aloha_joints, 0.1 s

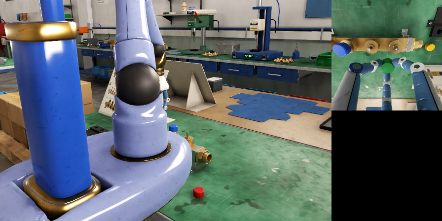R joints -56 28 -20 116 15 39 -33, 377 260 149, 0 0 -100, 51 86 0, 25, tips 0 -19 146, 19 11 145, -17 10 146. Torso joints 589. Base. Camera -403 -548 506, 68 67 -30, 69 -72 -3
[-0.983, 0.487, -0.356, 2.020, 0.259, 0.676, -0.576, 0.18, 0.000, -0.019, 0.146, 0.019, 0.011, 0.145, -0.017, 0.010, 0.146, 0.589, 0.000, 0.000, 0.000]

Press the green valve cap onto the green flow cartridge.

[-1.056, 0.458, -0.352, 2.036, 0.245, 0.688, -0.491, 0.07, 0.000, 0.004, 0.133, -0.008, -0.006, 0.127, 0.010, -0.008, 0.126, 0.589, 0.000, 0.000, 0.000]
